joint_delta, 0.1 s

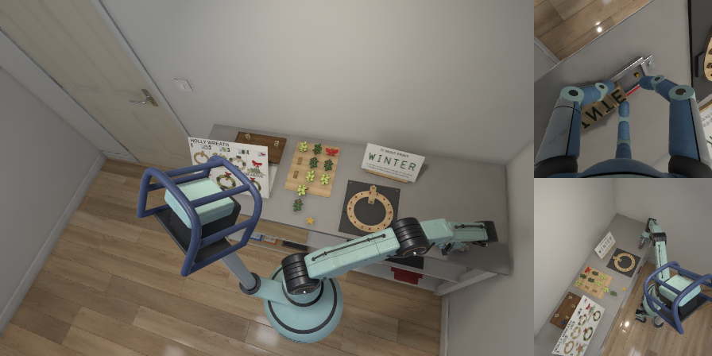R joints 62 64 58 19 73 -102, 324 -506 885, 11 34 -93, 85 46 26, 39, tips 0 -23 146, 31 18 147, -20 14 146. Torso joints 316. Base. Camera -186 -124 2266, 41 28 -87, 28 -95 -17

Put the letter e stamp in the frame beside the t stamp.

R499504494500502501498t500500501i500500500m501495501 B500500500
